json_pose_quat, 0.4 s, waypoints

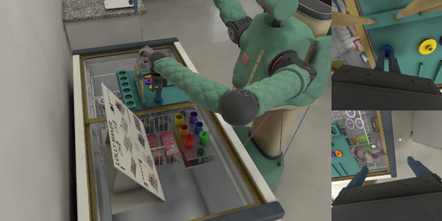R 631 -555 273, 0 0 -100, 0 -100 0, 110. L 659 3 29, 0 0 -100, -44 -90 0, 12. Base. Camera 967 1026 906, -24 -70 -67, -95 32 0
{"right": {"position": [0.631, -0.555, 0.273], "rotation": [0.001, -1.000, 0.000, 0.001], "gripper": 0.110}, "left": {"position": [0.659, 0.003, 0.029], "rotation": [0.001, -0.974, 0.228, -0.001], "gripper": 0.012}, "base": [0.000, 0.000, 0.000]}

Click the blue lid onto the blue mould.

{"right": {"position": [0.632, -0.555, 0.273], "rotation": [0.000, -1.000, 0.000, 0.001]}, "left": {"position": [0.658, 0.012, 0.054], "rotation": [0.001, -0.974, 0.228, 0.000], "gripper": 0.000}, "base": [0.000, -0.001, 0.000]}
